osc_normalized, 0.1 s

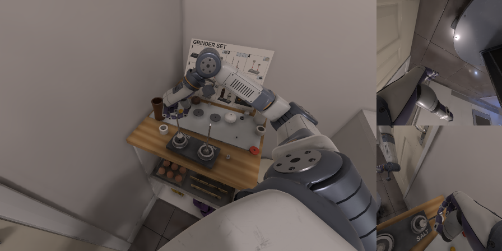R 461 -253 1020, 0 0 -100, 50 87 0, 0, tips 17 36 106, 19 52 108, 7 44 65, -10 42 59, -21 40 53. L 118 216 583, -98 2 -21, -20 -46 87, 96, tips 15 12 123, 21 -106 124, 4 -106 125, -13 -107 122, -28 -104 102. Base. Head -37 47. Camera 114 -48 1413, 55 -41 -73, -60 -80 0

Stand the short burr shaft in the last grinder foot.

[0.001, 0.002, -0.009, 0.000, 0.000, 0.000, 1.00, 0.000, 0.000, 0.000, 0.000, 0.000, 0.000, 0.000, 0.000, 0.000, 0.000, 0.000, 0.000, 0.000, 0.000, 0.000, 0.000, 0.000, 0.000, 0.000, 0.000, 0.000, -1.00, 0.000, 0.000, 0.000, 0.000, 0.000, 0.000, 0.000, 0.000, 0.000, 0.000, 0.000, 0.000, 0.000, 0.000, 0.000, 0.000, 0.000, 0.000, 0.000, 0.000]
